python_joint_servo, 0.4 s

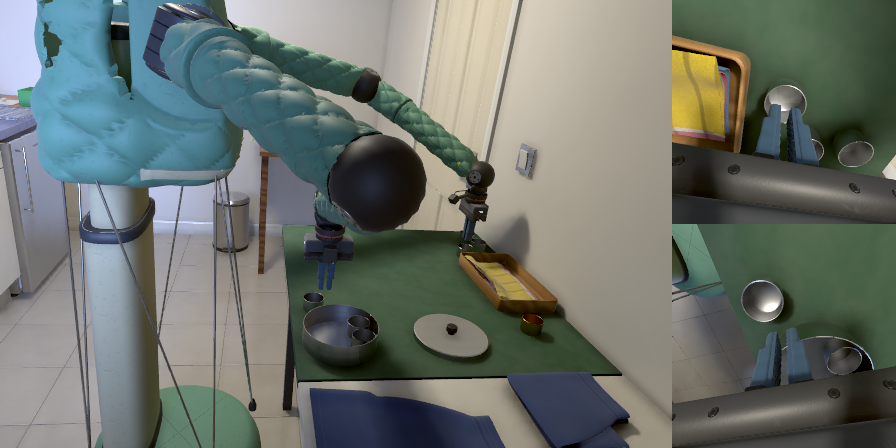R joints 72 59 -118 140 -132 71 1, 392 -227 92, 0 0 -100, 100 -1 0, 8. L joints 80 26 -109 71 -91 65 -133, 911 142 76, 0 0 -100, 0 100 0, 9. Torso joints 852. Base. Camera 226 -1238 646, 16 92 -36, 99 -14 9
right.servo_j([1.255, 1.030, -2.067, 2.436, -2.307, 1.246, 0.014])
right.gripper.move(0.008)
left.servo_j([1.399, 0.450, -1.905, 1.232, -1.596, 1.131, -2.321])
left.gripper.move(0.009)
torso.move(0.852)
base.move(0.000, 0.000, 0.000)

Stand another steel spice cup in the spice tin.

right.servo_j([1.196, 0.955, -2.061, 2.434, -2.360, 1.275, 0.098])
right.gripper.move(0.009)
left.servo_j([1.400, 0.449, -1.905, 1.233, -1.597, 1.131, -2.319])
